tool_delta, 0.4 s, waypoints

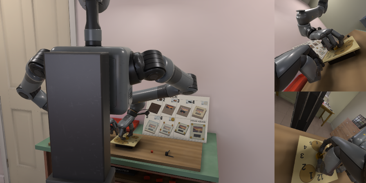R -61 535 1205, 0 100 1, -77 1 -64, 10, tips 17 28 107, 25 63 109, 6 45 63, -14 43 56. L -120 534 1282, 61 79 8, -78 62 -10, 0, tips 23 -44 81, 23 -47 124, 6 -44 75, -13 -40 67. Base. Camera 1406, 0 21 98, 100 -1 0

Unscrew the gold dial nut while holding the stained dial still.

R502504500500500399490t501507497i499491496m500500501r500500500 L500500500501500500500t500500500i500500500m500500500r500500500 B500500500
